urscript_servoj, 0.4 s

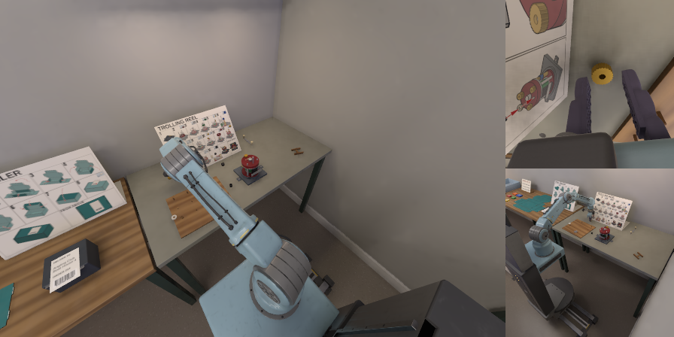R joints -13 67 -24 58 7 70 37, 736 31 829, 0 0 -100, -92 -39 0, 30. Torso joints 520. Base. Camera 5 135 1511, 57 -44 -70, -61 -79 0
servoj([-0.2252, 1.1741, -0.4233, 1.0137, 0.1169, 1.2162, 0.6480])
rq_move(148)
set_torso([0.520])
set_base([0.000, 0.000, 0.0000])

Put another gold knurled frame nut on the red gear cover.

servoj([-0.2226, 1.1923, -0.4180, 1.0148, 0.1285, 1.1928, 0.6541])
